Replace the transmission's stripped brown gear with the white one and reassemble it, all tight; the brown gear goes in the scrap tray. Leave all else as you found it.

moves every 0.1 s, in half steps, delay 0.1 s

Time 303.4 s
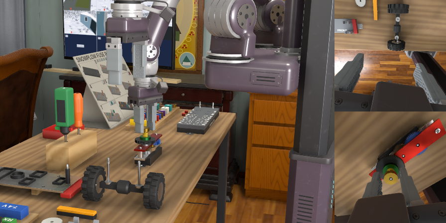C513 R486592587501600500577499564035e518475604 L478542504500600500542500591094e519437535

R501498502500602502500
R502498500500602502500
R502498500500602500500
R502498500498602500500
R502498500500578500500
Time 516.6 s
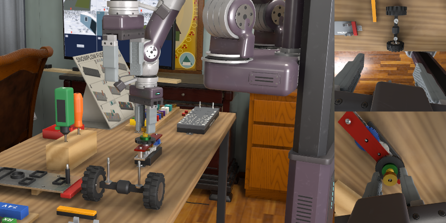C513 R487593587500600500577500436035e522479606 L477541506500600500544500590092e518436536

R502498500500398500500
R501498502500398500500
R501500502500398500500
R502500500500398502500
R502498500500398502500
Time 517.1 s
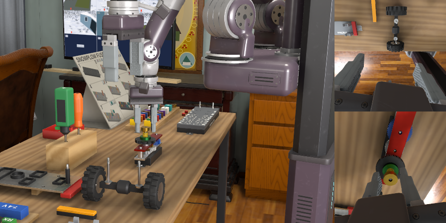C513 R486593587501600499596500527035e522479606 L477541506500600500544500590092e518436536

R503498503502400500500
R503498503502398500500
R502498500500398500500
R502498500500398500500
R501498502500398502500
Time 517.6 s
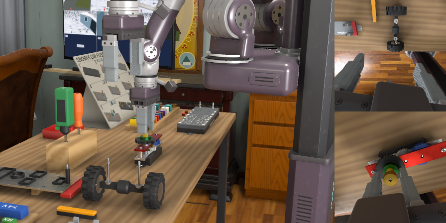C513 R487593587501600500531500595035e522479606 L477541506500600500544500590092e518436536

R502498500500398502500
R502500500500400500500
R502500500502400500500e504506501 Le498498500
R501498502501398502500
R501498502500398502500
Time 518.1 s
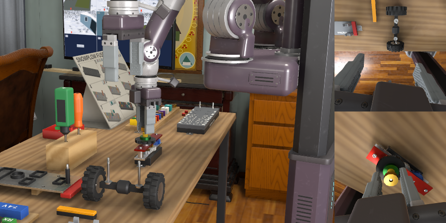C513 R487593587500600500438500579035e523479606 L477541506500600500544500590092e518436536

R502498500500398500500
R502498500500398500500
R502498500500398502500
R501498502500398502500
R501498502502398500500
